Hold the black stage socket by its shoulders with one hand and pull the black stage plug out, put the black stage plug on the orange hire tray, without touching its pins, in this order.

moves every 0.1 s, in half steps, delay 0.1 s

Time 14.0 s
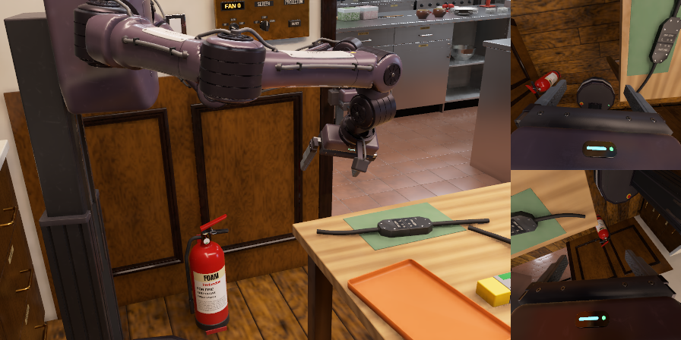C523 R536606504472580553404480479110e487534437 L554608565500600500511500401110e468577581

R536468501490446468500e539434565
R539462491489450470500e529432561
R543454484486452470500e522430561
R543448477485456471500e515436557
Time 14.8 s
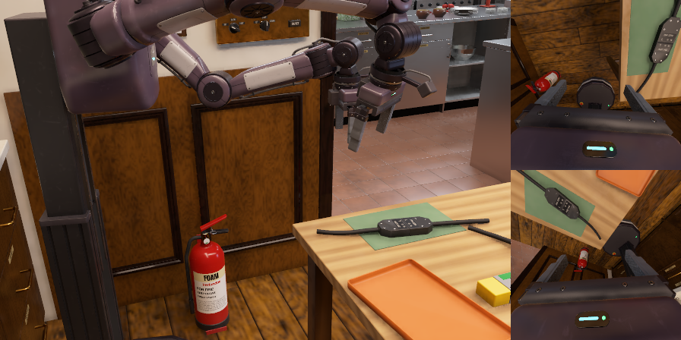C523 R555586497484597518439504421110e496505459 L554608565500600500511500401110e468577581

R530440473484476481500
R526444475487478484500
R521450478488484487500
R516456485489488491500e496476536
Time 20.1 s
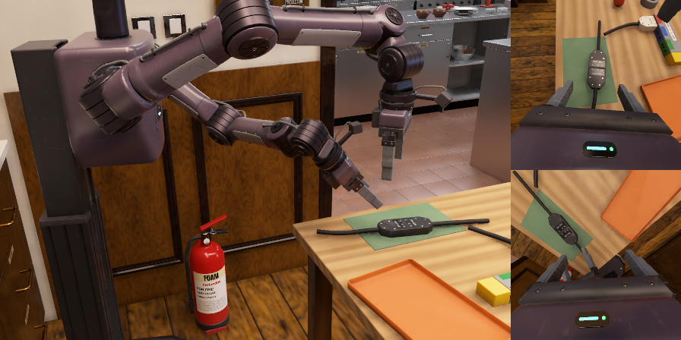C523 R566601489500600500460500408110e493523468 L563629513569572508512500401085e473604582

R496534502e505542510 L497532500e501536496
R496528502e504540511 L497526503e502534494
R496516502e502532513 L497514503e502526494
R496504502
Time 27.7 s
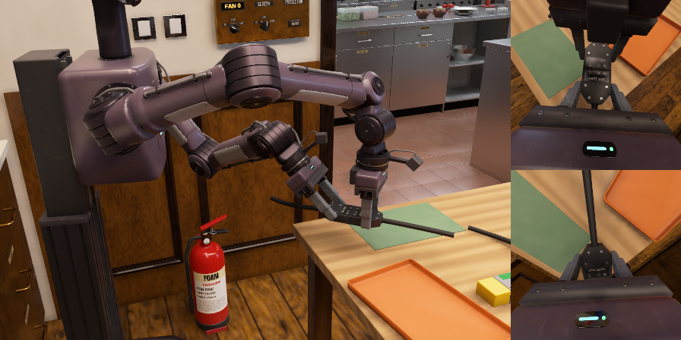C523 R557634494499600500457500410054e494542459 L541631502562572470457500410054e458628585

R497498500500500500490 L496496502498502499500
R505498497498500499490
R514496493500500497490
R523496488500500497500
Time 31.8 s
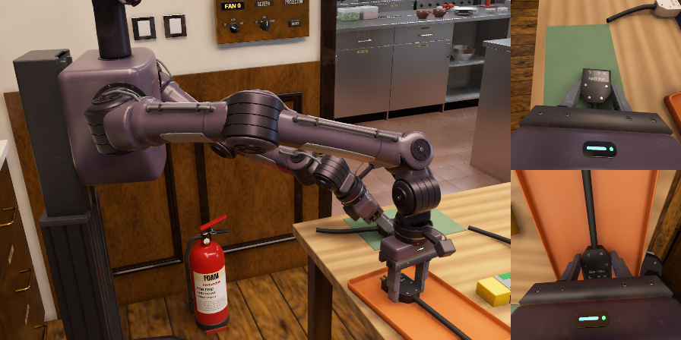C523 R567651451500600500410500456054e494558449 L575649514569572508511500401054e474610576

hold
hold
hold
L496496502
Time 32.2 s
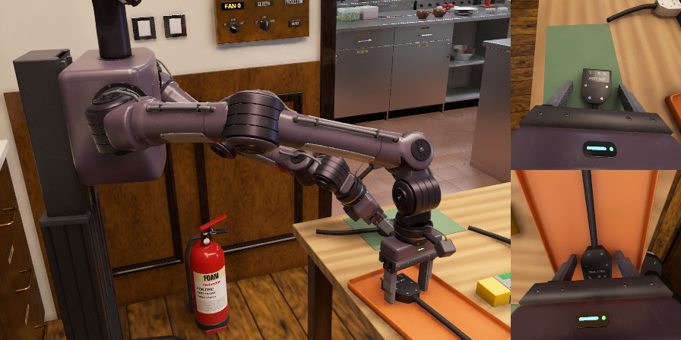C523 R567651451500600500410500456073e494559449 L575650514569572508511500401085e474610576

R496488502 L489488501
R496470502 L480478502
R496444502 L469458500
R495418503 L460434498
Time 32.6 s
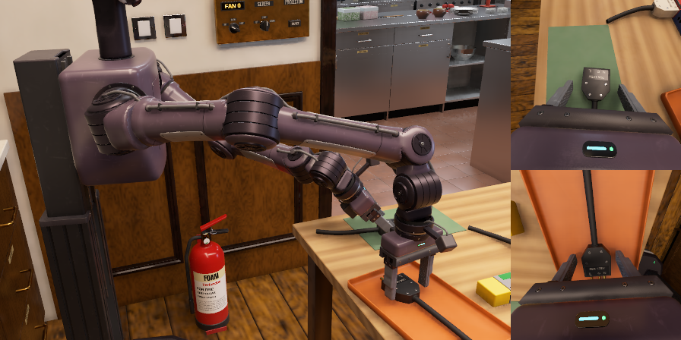C523 R567647451500600500410500456073e494557448 L573647514569572508511500401085e474611577

R495404503 L460416498
R494400500 L469410500
R496410502 L480416499
R496426502 L490430499
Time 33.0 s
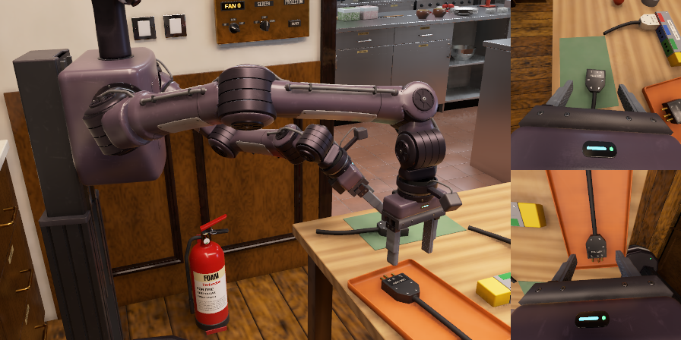C523 R567627451500600500410500456073e492548449 L565629513569572507511500401085e475611580

R496452502 L496452502
R496478502 L497478503
hold
hold
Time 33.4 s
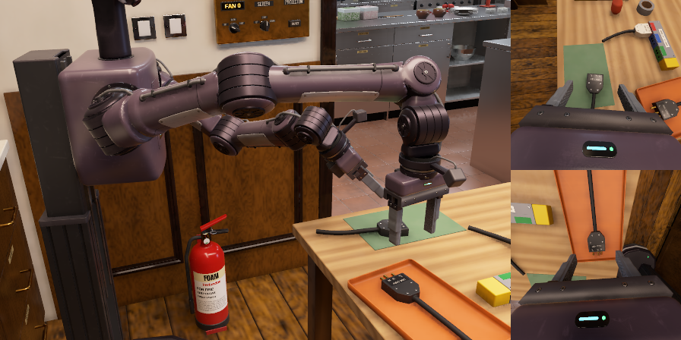C523 R567618451500600500410500456073e492544452 L565621513569572508511500401085e476609579

hold
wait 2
R492500504
hold
hold
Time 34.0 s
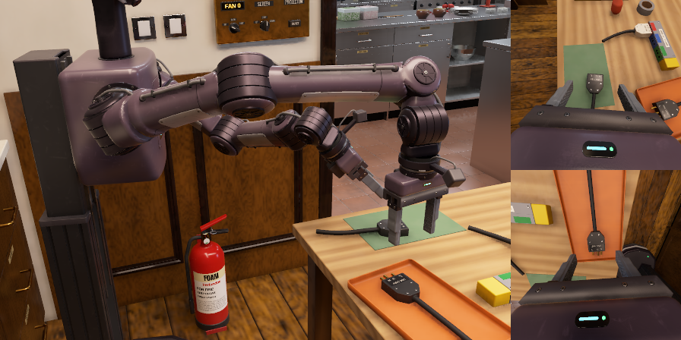C523 R567619451500600500410500456073e492544451 L565621513569572508511500401085e476609579

hold
hold
hold
hold
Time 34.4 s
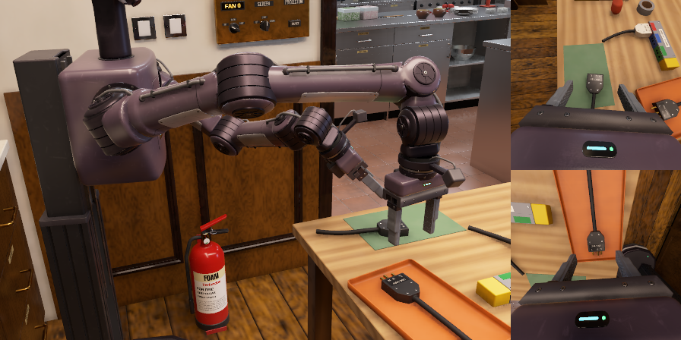C523 R566619451500600500410500456073e492544451 L565621513569572508511500401085e476609579

hold
hold
hold
hold
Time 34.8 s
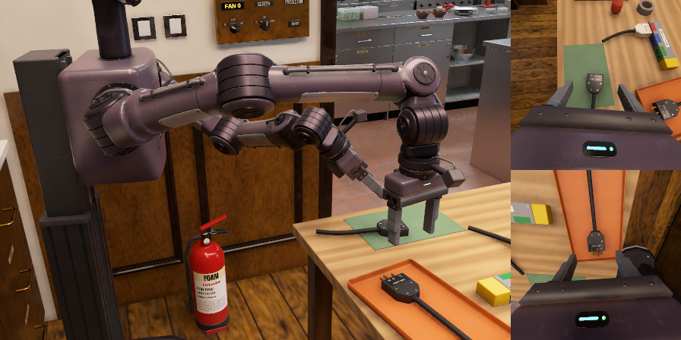C523 R566619451500600500410500456073e492544451 L565621513569572508511500401085e476609579

done
